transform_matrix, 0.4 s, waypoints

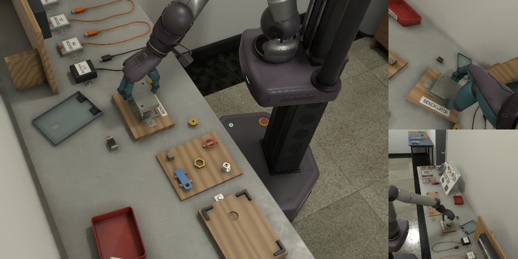R 488 177 80, -1 1 -100, 94 33 0, 51, tips 16 12 124, 23 78 125, 6 77 125, -10 43 56, -22 42 51. Base. Camera 526 983 1013, -14 -58 -80, -99 16 6
matrix: -0.331 0.944 -0.007 0.488 0.944 0.331 0.005 0.177 0.007 -0.005 -1.000 0.080; gripper: 0.051; thumb: 0.016 0.012 0.124; index: 0.023 0.078 0.125; middle: 0.006 0.077 0.125; ring: -0.010 0.043 0.056; little: -0.022 0.042 0.051
base: 0.000 0.000 0.000

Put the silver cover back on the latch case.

matrix: -0.331 0.944 -0.002 0.489 0.944 0.331 0.005 0.178 0.006 0.000 -1.000 0.074; gripper: 0.036; thumb: 0.016 0.032 0.121; index: 0.023 0.068 0.123; middle: 0.006 0.067 0.123; little: -0.021 0.041 0.051
